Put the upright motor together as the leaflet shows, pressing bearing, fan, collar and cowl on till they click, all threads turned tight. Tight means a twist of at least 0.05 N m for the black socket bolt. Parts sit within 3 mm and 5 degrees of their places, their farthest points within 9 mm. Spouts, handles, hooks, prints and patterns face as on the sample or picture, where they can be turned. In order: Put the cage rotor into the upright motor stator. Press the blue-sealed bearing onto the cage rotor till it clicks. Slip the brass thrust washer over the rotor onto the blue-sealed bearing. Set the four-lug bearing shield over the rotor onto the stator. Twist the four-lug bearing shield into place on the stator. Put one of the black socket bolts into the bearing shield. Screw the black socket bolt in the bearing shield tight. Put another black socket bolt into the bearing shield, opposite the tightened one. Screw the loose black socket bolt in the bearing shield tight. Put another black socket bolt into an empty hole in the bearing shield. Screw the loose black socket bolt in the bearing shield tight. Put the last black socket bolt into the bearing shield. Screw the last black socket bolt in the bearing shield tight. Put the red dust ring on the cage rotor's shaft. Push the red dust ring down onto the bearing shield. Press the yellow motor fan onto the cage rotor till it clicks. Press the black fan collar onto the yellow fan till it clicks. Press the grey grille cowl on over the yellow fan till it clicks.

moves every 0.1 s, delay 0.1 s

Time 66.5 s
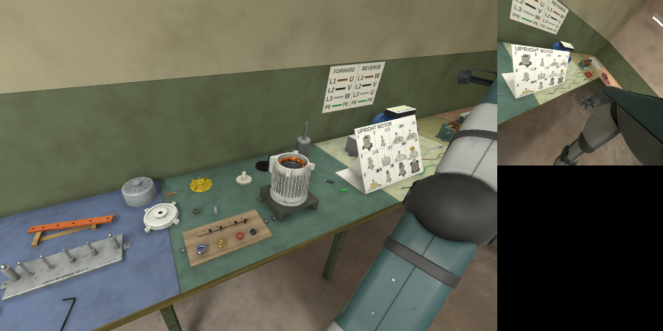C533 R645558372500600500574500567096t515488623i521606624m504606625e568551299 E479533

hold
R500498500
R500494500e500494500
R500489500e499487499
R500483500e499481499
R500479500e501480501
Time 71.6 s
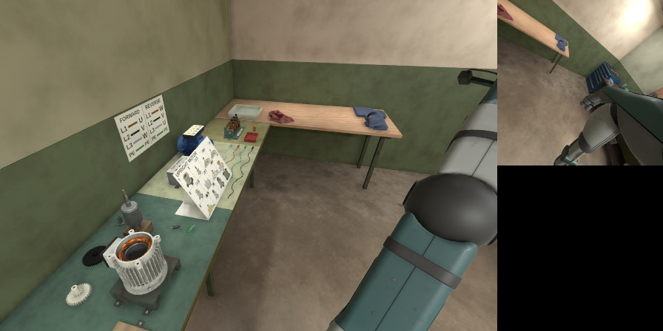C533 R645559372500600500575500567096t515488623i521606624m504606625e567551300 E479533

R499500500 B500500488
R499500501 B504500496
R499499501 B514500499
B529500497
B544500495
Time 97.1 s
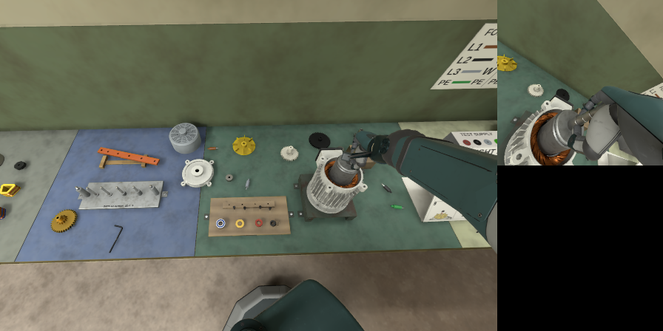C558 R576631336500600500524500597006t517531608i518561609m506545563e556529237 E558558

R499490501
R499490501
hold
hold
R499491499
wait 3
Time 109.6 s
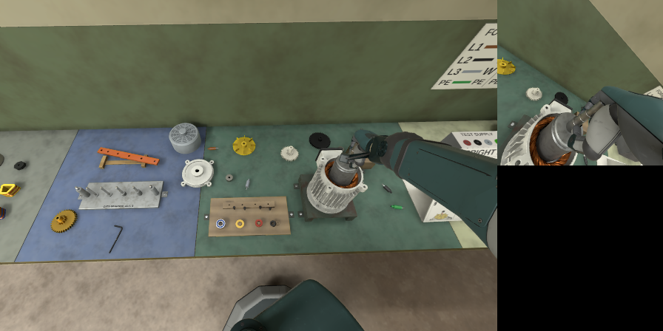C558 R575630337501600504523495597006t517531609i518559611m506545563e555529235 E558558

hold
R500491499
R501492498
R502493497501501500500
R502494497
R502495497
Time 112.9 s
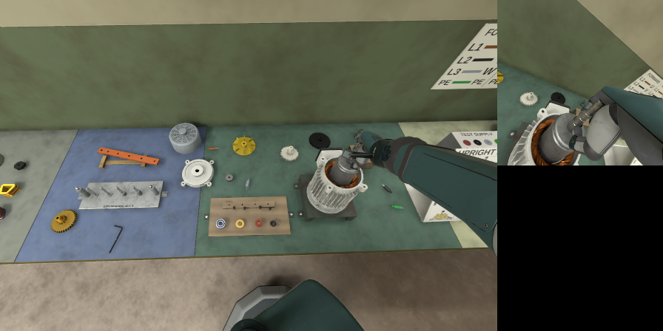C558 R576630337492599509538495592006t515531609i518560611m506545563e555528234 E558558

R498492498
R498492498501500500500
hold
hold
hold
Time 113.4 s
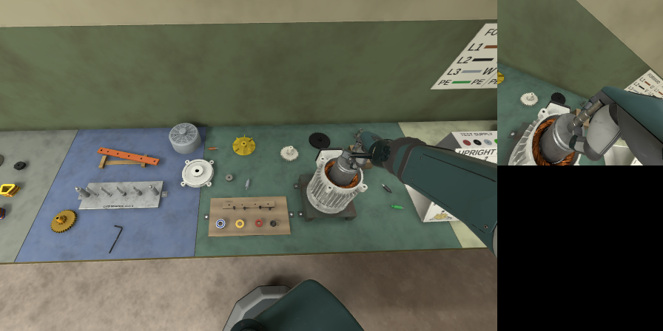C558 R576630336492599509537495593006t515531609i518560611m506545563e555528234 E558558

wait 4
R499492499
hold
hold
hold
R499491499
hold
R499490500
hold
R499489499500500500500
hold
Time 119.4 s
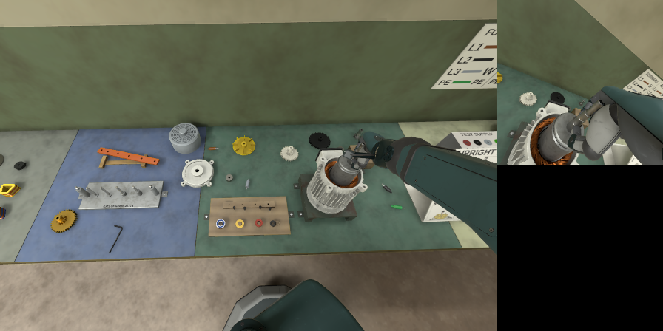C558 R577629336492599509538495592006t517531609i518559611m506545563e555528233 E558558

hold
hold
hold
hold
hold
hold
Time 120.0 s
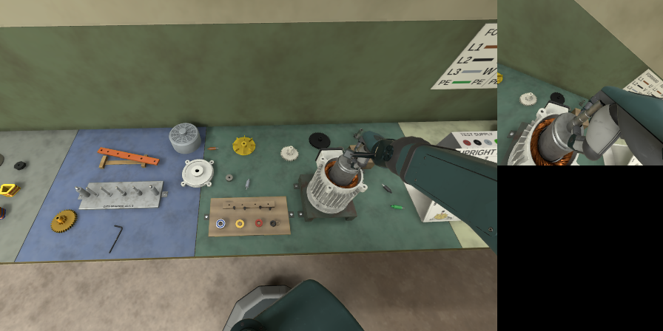C558 R577629336492599509538495592006t517531609i518559611m506545563e555528233 E558558

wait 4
R498493499
hold
R499494499
R499495499500500500500
R499495499
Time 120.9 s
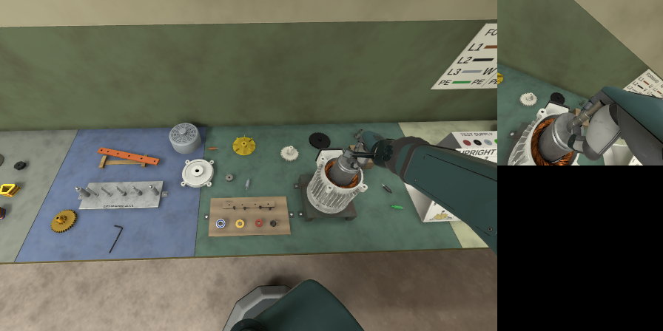C558 R577629336492599509538495592006t517531609i518559611m506545563e555528233 E558558

R499496499
R499496499
R499497498
R499499498
R499501499
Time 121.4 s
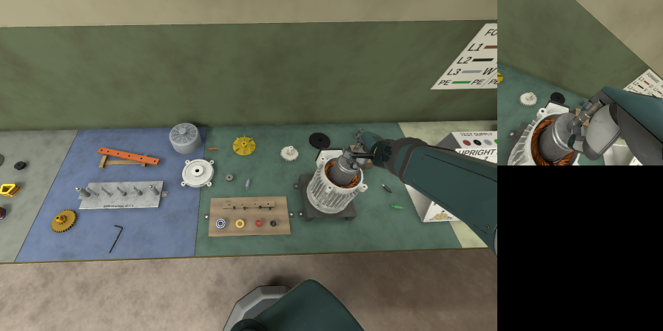C558 R577630336492599509538495592006t517531609i518559611m506545563e555528234 E558558

R499502499
R499503499
R499504499
hold
hold
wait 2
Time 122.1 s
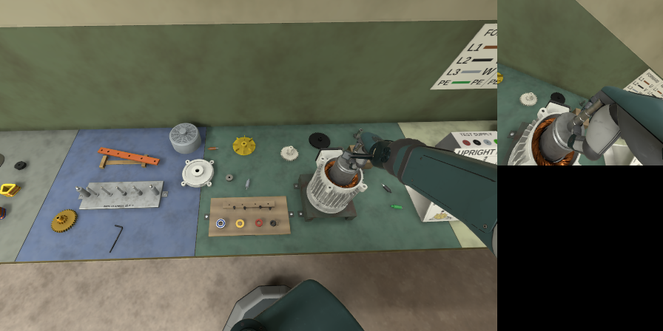C558 R576631337492599510538494592006t518531608i518560611m506545563e556528235 E558558

hold
hold
hold
R500494500500500500500
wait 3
R500493499
hold
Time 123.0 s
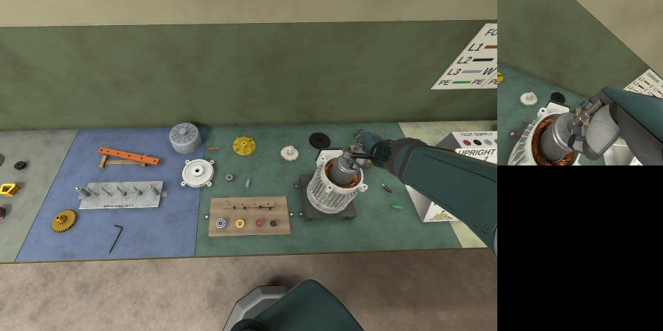C558 R576630336492599509538495592006t518531608i518560611m506545563e555528234 E558558

hold
hold
R500493498
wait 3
R499500499500500500500t502522486i505479484
R499504499t501509496i502491495
R499508499t500499500i500501500
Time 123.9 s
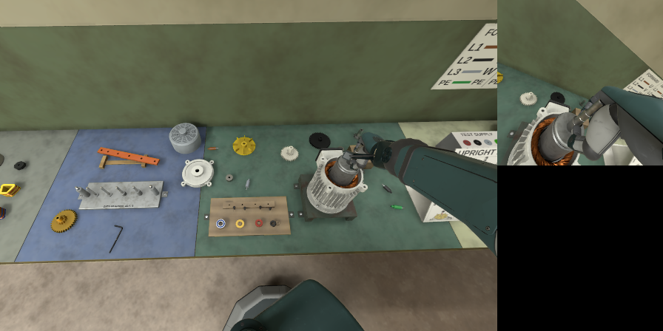C558 R577631336492599510538494592006t518531608i518560611m506545563e556528234 E558558

R499509500t500497501i500503500
R499507499t500495501i499505500
Rt499491499i499511498m500499505
Rt499491499i499509497m500500506
Rt500499498i500504498m500500506
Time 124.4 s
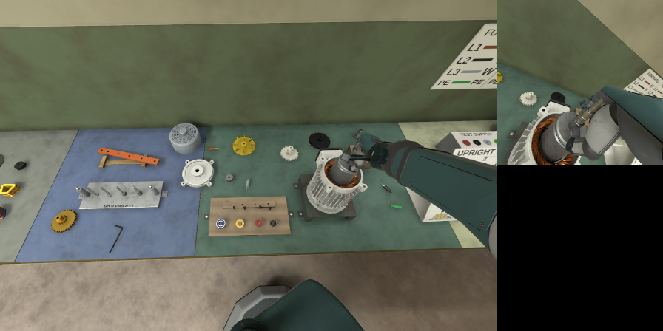C558 R577632337492599510538494592015t517525609i517566610m506544564e556529236 E558558

Ri500499499m500500506
Rm500499505
hold
Ri500499500
Rm500500501
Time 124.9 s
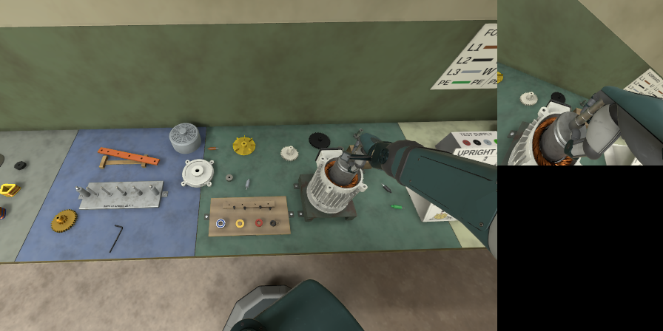C558 R576632337492599510538494592017t518524607i517570608m506543573e556529236 E558558

R499505499497496498500
R498506499495492495500
R498506499494490494500
R499507499494490494500
R499507498496493496500
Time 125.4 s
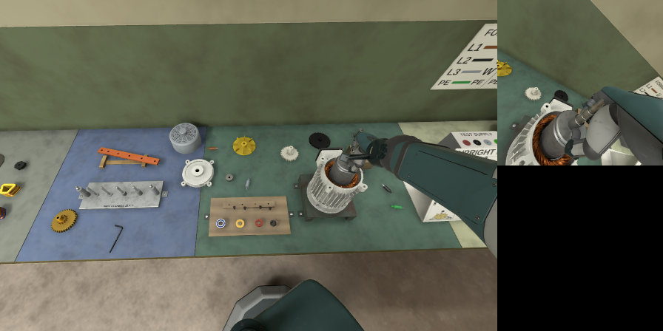C558 R576633337498600503528498596017t517524607i517569608m506543574e556529237 E558558

hold
hold
hold
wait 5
R500503498498500500500t499501499i500498499
R499502498t500506498i501494498m500500498
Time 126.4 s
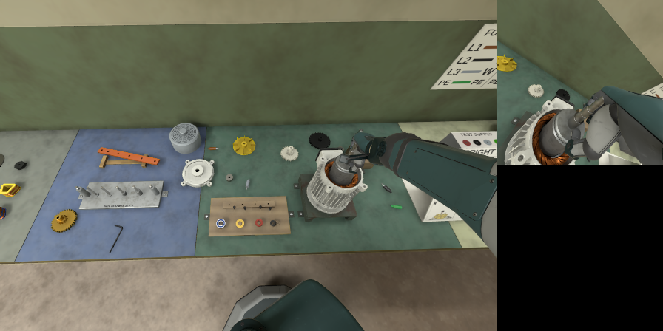C558 R576633337500600501524499597017t517524607i517569608m506543574e556529238 E558558

R499502499t500502499i501497499m500501500
R498501499499499500500t501507498i501494498m500500498
R497500500t500500501i500499500m500500501
R497500501t500503500i500496499m500500498
R498501500t500497502i499504502m500500502
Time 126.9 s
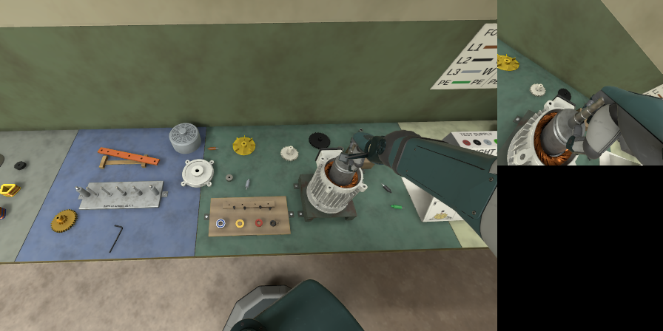C558 R575633337500600499523501597008t518530605i518563606m506543573e556529238 E558558

hold
Rt500497501i499504502m500500502
Rt500499500i500501500
Rt500505500i501495500
hold
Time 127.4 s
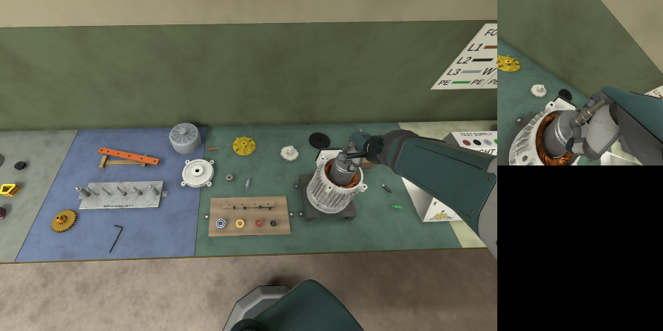C558 R574633337499600499523501597013t517527607i517567608m506543574e556530238 E558558

Ri500495500
Rt500498499i500499499
Rt501506496i502491495m500500498
Rt502515491i504484490m500500497
Rt502521489i504479487m500500497
Rm500500497
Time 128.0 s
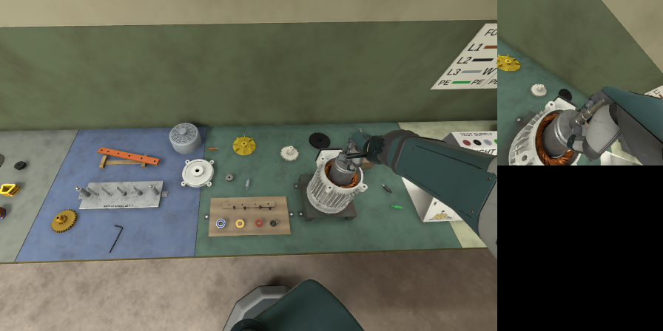C558 R575633337500600499523501597006t518531606i521562608m506543573e556530238 E558558

Rt502522488i498478486m500500497
Rm500500497
Rt504522487m500500497
Rm500500497
hold
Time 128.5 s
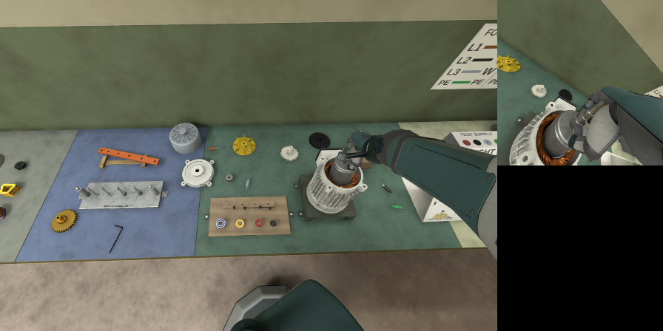C558 R574633337499600499523501597006t516532606i519563608m506543568e555530238 E558558

Rm500500497
hold
hold
R504500498m500501498
R506500498
R507499497
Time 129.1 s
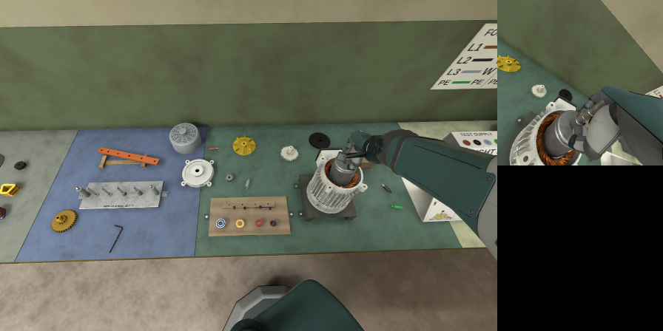C558 R574633337499600499523501597006t517532606i519563608m506544564e556529238 E558558

R507499497501501499500
R507499497
R506499497
hold
R506499497500501500500
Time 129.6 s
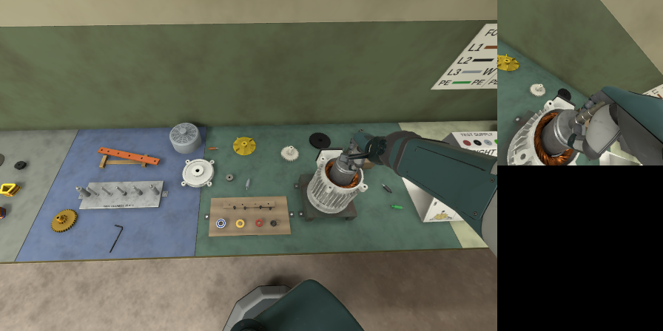C558 R576633336500600499523501597006t518532607i519562609m506544563e556529237 E558558

hold
R506499497
R506499497
R506499497
R506499497
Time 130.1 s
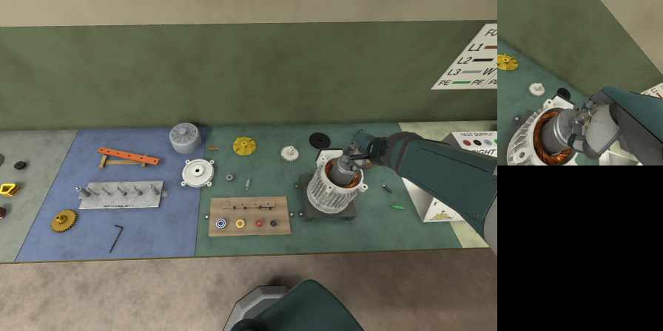C558 R577633336500600499524501597006t518532607i519562608m506544563e556529237 E558558

R506499498500501500500
R506499498
hold
R505498498
hold
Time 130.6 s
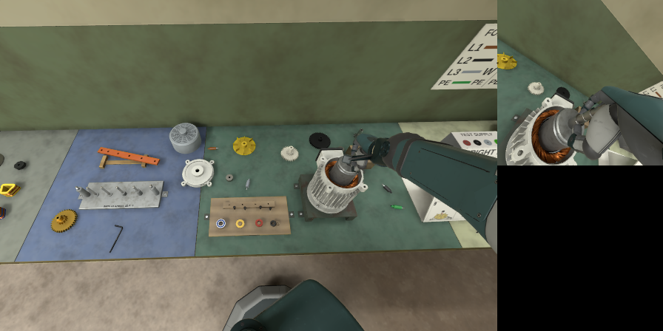C558 R578633335500600499525501597006t518532607i519562608m506544563e556529237 E558558

hold
hold
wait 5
R501500500
R500501501
R500504501500500500500
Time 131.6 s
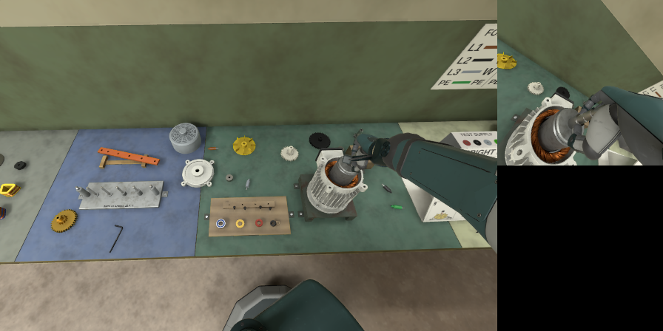C558 R578633336500600500525500597006t518532607i519562608m506544563e556529237 E558558

R500506501
R500509501
R500511500
R500512500
R500511500
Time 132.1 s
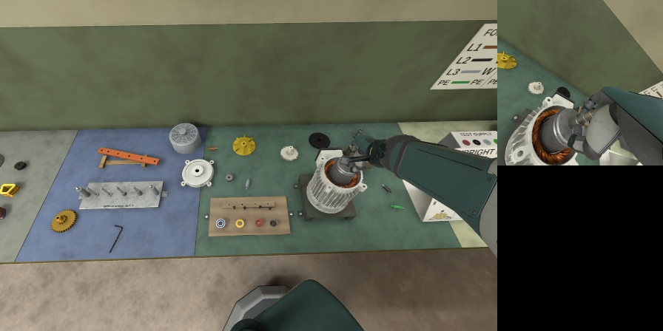C558 R577635336500600500524500597006t517532607i518562608m506544562e556530239 E558558

R500509500
R501506500
hold
hold
hold
Rt504522486m500501500
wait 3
R500509500
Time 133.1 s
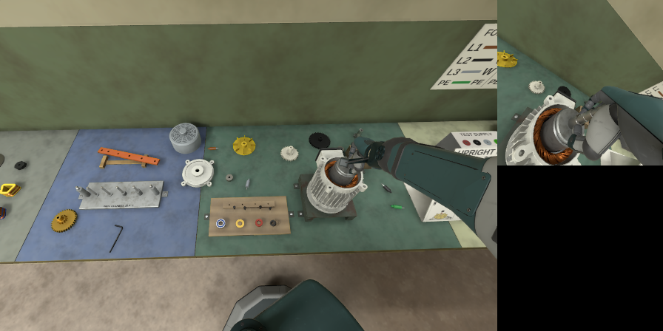C558 R577637336500600500524500597007t518532606i518562608m506545562e557530240 E558558

R500514500
R500518500
R500518500
R500518500
R500518500500500500500
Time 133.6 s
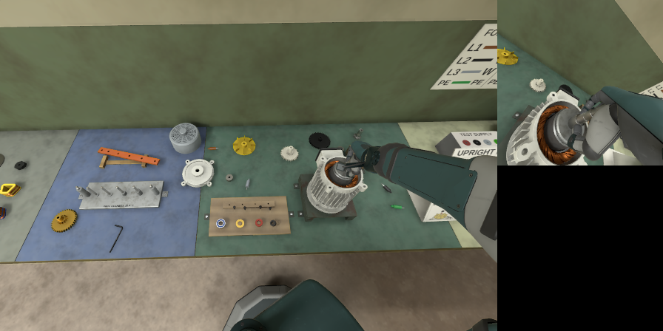C558 R577642336500600500524500597007t518532606i518562608m506545562e558532243 E558558

R500519500
R500519500
R500517500
R500515500
R500515500
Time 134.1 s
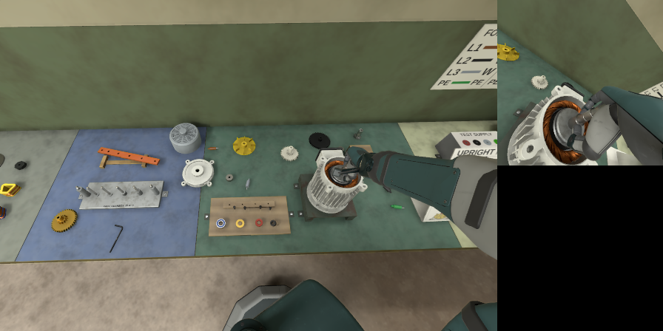C558 R578649337500600500524500597007t518532606i519562608m506545562e559534247 E558558

R499513500
R500512500
R500512500
hold
hold
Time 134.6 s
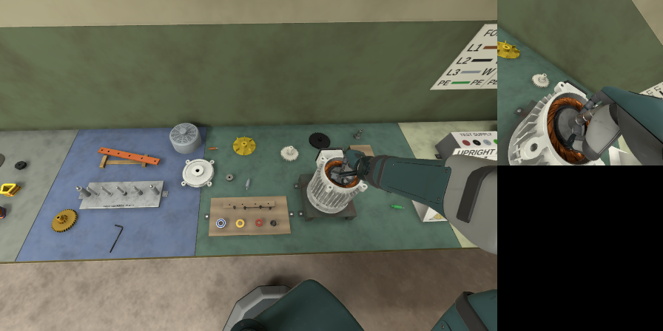C558 R578652337501600500524500597007t518532606i519562608m506545562e560535250 E558558

R500505500t502518491i503483490
R500501500t501506497i501494497
R500500500t500499500i500501500
Rt500496501i500503500
Rt500494501i500505500
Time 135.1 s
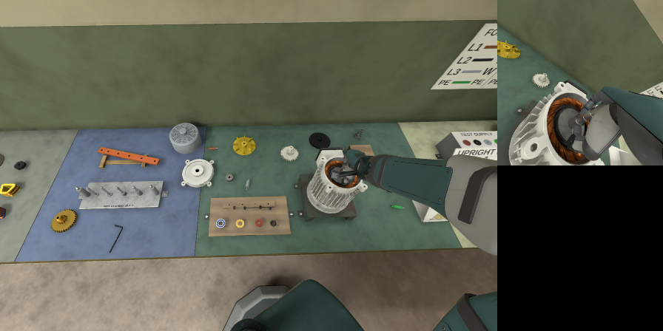C558 R577652336500600499524501597008t518531607i518563608m506545562e559535249 E558558

Rt499493500i499507500m500499505
Rt499496499i499505500m500498507
R499499500t499496499i499505500m500498507
R499487500t499494500i499507500m500500506
R499473500m500500505
